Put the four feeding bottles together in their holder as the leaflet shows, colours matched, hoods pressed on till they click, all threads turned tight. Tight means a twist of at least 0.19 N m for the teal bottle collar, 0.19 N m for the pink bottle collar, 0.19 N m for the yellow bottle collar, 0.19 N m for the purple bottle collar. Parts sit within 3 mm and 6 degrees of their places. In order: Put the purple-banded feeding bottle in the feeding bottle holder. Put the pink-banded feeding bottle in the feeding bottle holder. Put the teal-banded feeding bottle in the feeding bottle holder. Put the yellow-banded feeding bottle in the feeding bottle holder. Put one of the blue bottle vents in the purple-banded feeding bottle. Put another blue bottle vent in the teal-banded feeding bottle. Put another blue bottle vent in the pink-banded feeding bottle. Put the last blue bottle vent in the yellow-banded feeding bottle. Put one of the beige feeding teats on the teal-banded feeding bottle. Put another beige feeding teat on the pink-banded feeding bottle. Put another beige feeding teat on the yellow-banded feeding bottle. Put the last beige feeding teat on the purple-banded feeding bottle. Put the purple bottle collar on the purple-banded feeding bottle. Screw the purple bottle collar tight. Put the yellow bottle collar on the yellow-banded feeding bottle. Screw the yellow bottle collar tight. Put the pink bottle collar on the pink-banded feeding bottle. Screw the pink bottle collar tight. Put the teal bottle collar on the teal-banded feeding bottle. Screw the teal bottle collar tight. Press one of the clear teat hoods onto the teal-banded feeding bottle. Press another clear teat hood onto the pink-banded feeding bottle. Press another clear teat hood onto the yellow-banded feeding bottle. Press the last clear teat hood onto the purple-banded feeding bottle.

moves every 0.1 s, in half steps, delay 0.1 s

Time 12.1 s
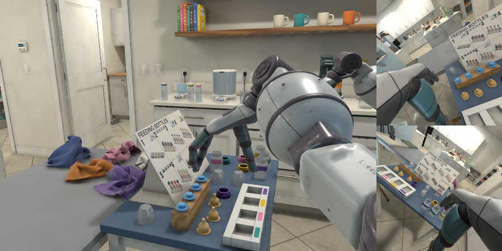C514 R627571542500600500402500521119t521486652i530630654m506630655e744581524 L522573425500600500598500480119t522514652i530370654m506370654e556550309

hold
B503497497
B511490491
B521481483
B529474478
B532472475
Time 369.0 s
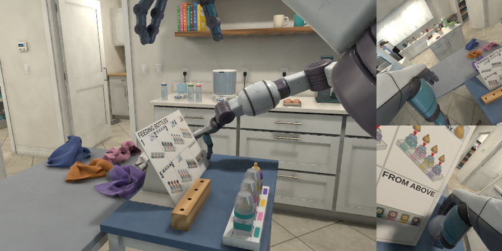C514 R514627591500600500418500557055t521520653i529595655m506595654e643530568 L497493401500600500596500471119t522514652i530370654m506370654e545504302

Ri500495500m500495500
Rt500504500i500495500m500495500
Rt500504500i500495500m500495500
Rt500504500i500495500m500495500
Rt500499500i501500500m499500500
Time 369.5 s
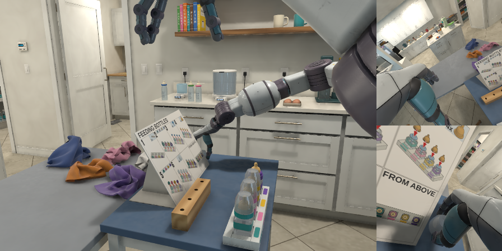C514 R514627591500600500418500557045t521523653i529588655m506588655e643530568 L497493401500600500596500471119t522514652i530370654m506370654e545504302

Rt500507499i500497499m500499499
Rt501514498i500493499m500497499
Rt501519497i500489498m501495499
Rt501517497m500494499
Rt501518497i500487497m500492498
hold
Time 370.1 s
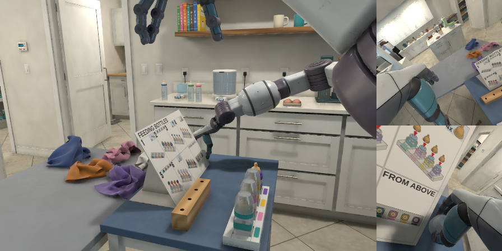C514 R514627591500600500418500557042t521526653i530587655m506589655e643530568 L497493401500600500596500471119t522514652i530370654m506370654e545504302

R503488500
R509466498500498500500e516480507
R524448491e537470514
R548444479501496502500e563468521
R569448464501492502500
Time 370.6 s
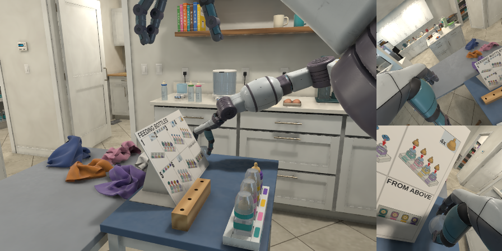C514 R518618589500600501417499555042t521525653i530587655m505588654e650525570 L496493401501600500596500471119t522514652i530370654m506370654e545504302

R579452448501488502500
R572454431501486502500
R555452416501484502500
R537450406501482502500e549482506
R523450401501482502500e531484503
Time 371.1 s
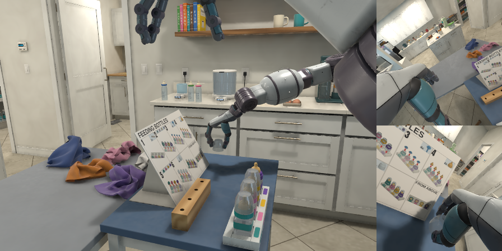C514 R535604569496600504410495543042t521525653i530587655m505588654e671521574 L497493401500600500596500471119t522514652i530370654m506370654e546504302

R515450398501484502500e517486502
R516456396501484502500e511490501
R518456395501482504500e514490501
R521460395501482504500
R525466395501482502500
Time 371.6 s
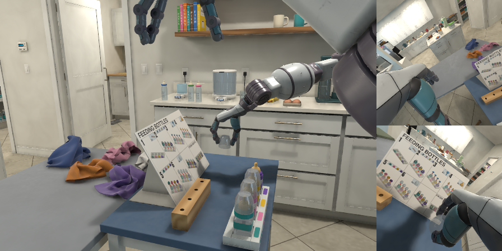C514 R539594546492600506405491531042t521525653i530587655m505588654e675518575 L496493401500600500596500471119t522514652i530370654m506370654e545504302

R528470395501484502500
R532474394500484503500
R538480394501484504500e502496499
R542482396501482504500t502518496i499489497m501493498e502496499
R545484397503482503500e497496500
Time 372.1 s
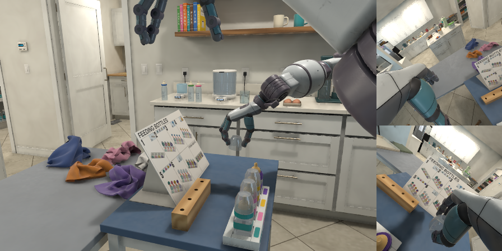C514 R547587519488599506402487517042t521525653i530587654m506588654e676518575 L497493401500600500596500471119t522514652i530370654m506370654e546503302

R547492400501484502500e492500499
R546496401500488503500
R543502413498492501500
R537506428
R525518451
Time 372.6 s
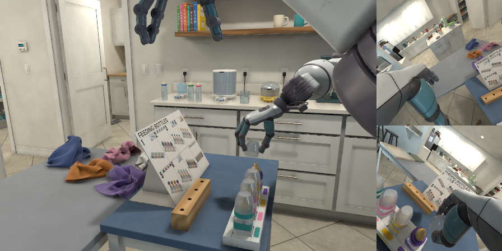C514 R558587496485599506402484508042t521525653i530587654m506588654e673519575 L497493401500600500596500471119t522514652i530370654m506370654e545504302

R513538474499498498500
R504552492
R501558502e494516499
R501546502500500500500e490510498
R503524500
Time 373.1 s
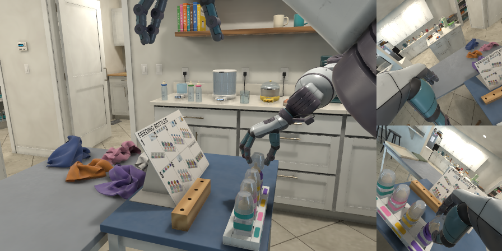C514 R560598493486599505401485507042t521525653i530587654m506588654e670522574 L496493401500600500596500471119t522514652i530370654m506370654e546503302

R502506499
hold
hold
R500508500
R497514500503500500500
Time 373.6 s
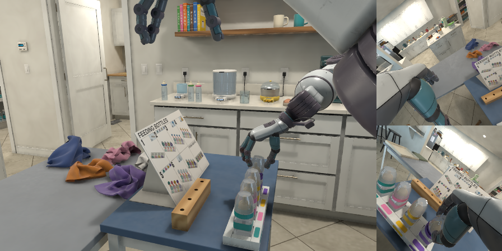C514 R560600493485599506401485507042t521525653i530587654m506588654e669523574 L497493401500600500596500471119t522514652i530370654m506370654e545504302

R493512501
R490506503502500499500
R488504504498500491500
R490504503495500484500
R491504502492500481500
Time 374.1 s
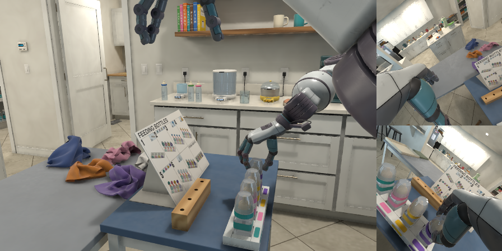C514 R558602493491599505401491507042t521525653i530587654m506588654e666523574 L497493401500600500596500471119t522514652i530370654m506370654e545504302

R494504502492500481500
R497502500494500487500
hold
hold
hold
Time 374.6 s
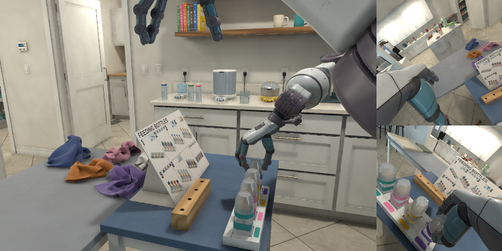C514 R558602493500600501400500507042t521525653i530587654m506588654e663521573 L497493401500600500596500471119t522514652i530370654m506370654e545504302

hold
hold
R500506500
R500512500
R500516500
R501516502
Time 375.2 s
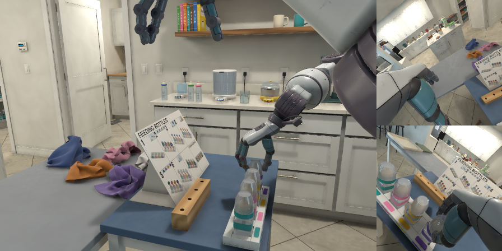C514 R558603493500600501400500507042t521525653i530586654m506588654e663522573 L497493401500600500596500471119t522514652i530370654m506370654e545504302

R501520502
R501522502
R501522502
R500522503
R501522502
R501522502
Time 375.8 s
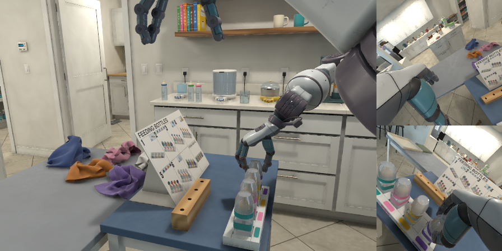C514 R558604493500600501400499507041t521525653i530586654m506587654e663522573 L497493400500600500596500471119t522514652i530370654m506370654e545504302

hold
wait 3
R501510502t501511498i500494499m500496499
R501502502t500502500i500499500m500499500
R501502502t500499500i500501500m500501500
R501502502
